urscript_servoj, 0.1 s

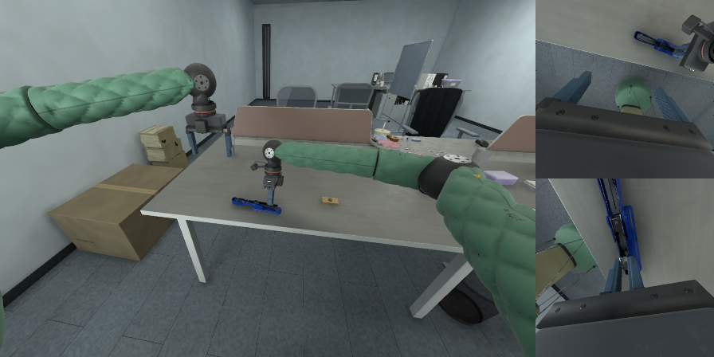R joints 89 18 -94 91 102 -89 -12, 740 96 798, -24 2 -97, 97 -10 -24, 12. L joints 112 57 -95 114 106 -98 57, 682 288 1033, 0 0 -100, 0 -100 0, 110. Torso joints 504. Camera 152 17 1285, 84 13 -53, 15 -99 0
servoj([1.5580, 0.3155, -1.6375, 1.5815, 1.7860, -1.5465, -0.2109]) # right
rq_move(227) # right
servoj([1.9546, 1.0024, -1.6554, 1.9835, 1.8485, -1.7042, 0.9910]) # left
rq_move(0) # left
set_torso([0.504])

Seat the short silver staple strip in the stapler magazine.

servoj([1.5541, 0.3150, -1.6391, 1.5787, 1.7816, -1.5437, -0.2137]) # right
rq_move(233) # right
